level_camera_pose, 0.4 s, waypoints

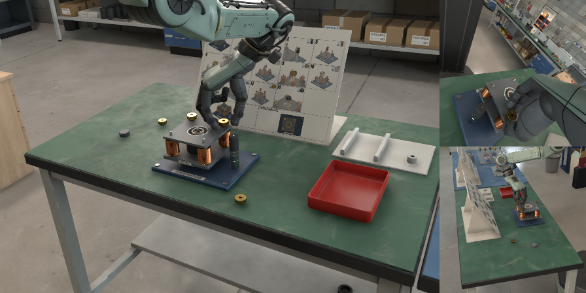R -13 455 984, 0 100 0, -100 0 -3, 29, tips 20 32 149, 31 80 150, 8 80 150, -13 49 79. Base. Camera 565, -2 47 88, 100 5 0
R497614496500600500400500497029t500500500i500500500m500500500r500500500 B500500500

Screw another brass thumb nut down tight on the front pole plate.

R497614496500600500402500522015t500507500i500490500m500493500r500500501
